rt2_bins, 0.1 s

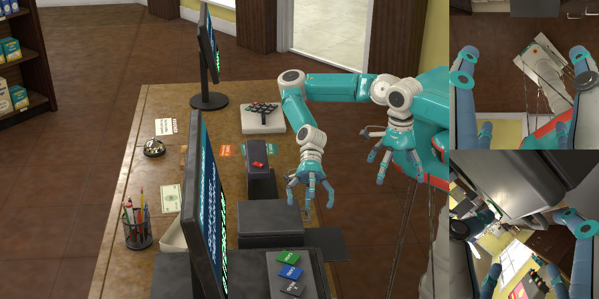R 468 -248 144, 71 53 -47, -62 78 -7, 92, tips 0 -53 123, 52 0 124, 0 52 124, -52 0 124. L 348 -69 274, 0 0 -100, 0 -100 0, 126, tips 0 73 123, 73 0 123, 0 -73 123, -73 0 123. Camera 1560 536 1116, -60 -61 -51, -70 72 -4

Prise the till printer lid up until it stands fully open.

0 133 131 126 128 128 128 68 128 128 128 128 128 128 128 128 128 128 128 128 128 128 128 128 128 128 0 128 128 128 128 128 128 128 128 128 128 128 128
